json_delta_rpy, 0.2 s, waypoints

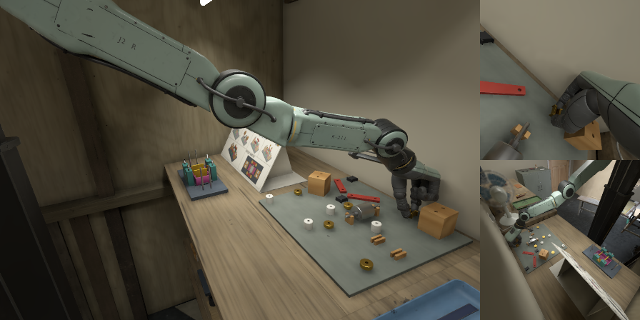R 869 89 860, 11 -8 -99, 93 37 7, 8, tips 19 35 149, 21 71 150, 8 53 82, -13 49 73. Base. Camera 383 -501 1277, 6 93 -37, 99 -9 -7

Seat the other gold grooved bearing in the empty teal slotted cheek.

{"arm": {"position": {"x": 0.1, "y": 0.0, "z": -1.1}, "rotation": {"roll": 0.0, "pitch": -0.1, "yaw": 0.0}, "grip": 0.00, "thumb": {"thumb_x": 3.2, "thumb_y": 23.5, "thumb_z": -7.0}, "index": {"index_x": 3.6, "index_y": -21.8, "index_z": -8.1}, "middle": {"middle_x": 0.0, "middle_y": 0.0, "middle_z": -2.6}, "ring": {"ring_x": 0.0, "ring_y": 1.0, "ring_z": -2.1}}, "base": {"forward": 0.5, "left": 0.0, "turn_left": 0.0}}
